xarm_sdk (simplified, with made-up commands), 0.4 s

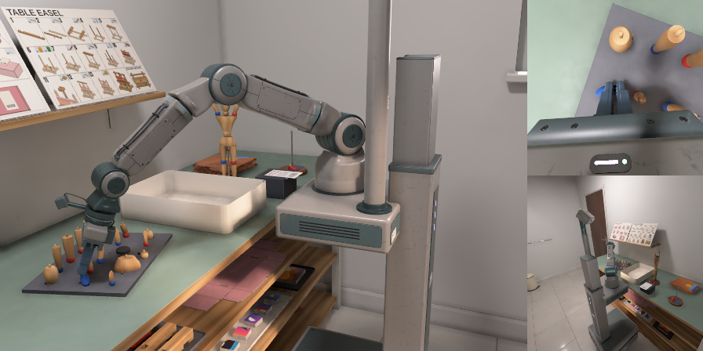R 506 571 41, 28 26 -92, 68 -73 0, 5. Base. Camera -361 1367 564, 42 -86 -27, -90 -43 -3
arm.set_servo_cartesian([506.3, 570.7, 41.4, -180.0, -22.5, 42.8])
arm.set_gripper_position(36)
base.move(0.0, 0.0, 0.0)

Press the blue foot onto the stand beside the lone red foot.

arm.set_servo_cartesian([506.2, 565.6, 67.8, -180.0, -22.5, 42.8])
arm.set_gripper_position(0)
